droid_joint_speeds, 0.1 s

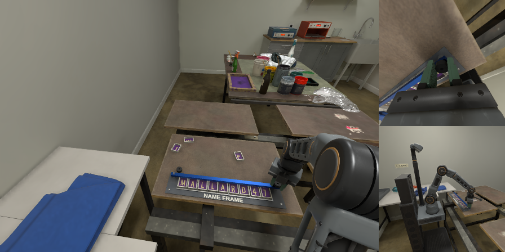R joints 17 19 113 0 48 -167, 450 -120 47, 0 0 -100, -50 -87 0, 25. Torso joints 386. Base. Head 9 37. Camera 26 179 628, 78 12 -61, 15 -99 0

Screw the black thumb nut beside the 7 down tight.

[0.00, 0.00, 0.00, 0.00, 0.00, 0.18, 0.79, 0.000, 0.000, 0.000, 0.00, 0.00, 0.00]
